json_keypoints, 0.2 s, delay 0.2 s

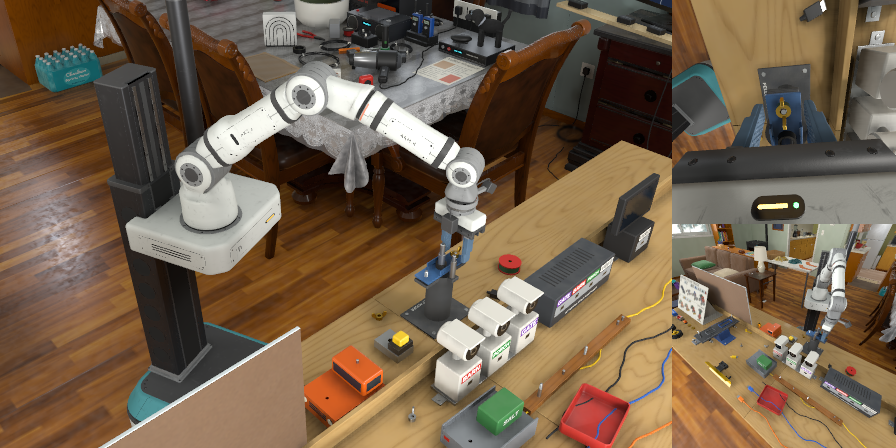R 718 46 165, -1 0 -100, 93 -37 -1, 46. Base. Camera 1039 -1200 1127, -37 73 -57, 90 44 -1
{"arm": {"points": [719.3, 45.5, 284.5, 687.7, 58.0, 164.8, 749.2, 33.3, 164.3]}, "base": [0.0, 0.0, 0.000]}

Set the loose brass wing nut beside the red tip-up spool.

{"arm": {"points": [719.5, 45.8, 283.1, 706.5, 50.7, 163.2, 730.9, 41.0, 163.1]}}
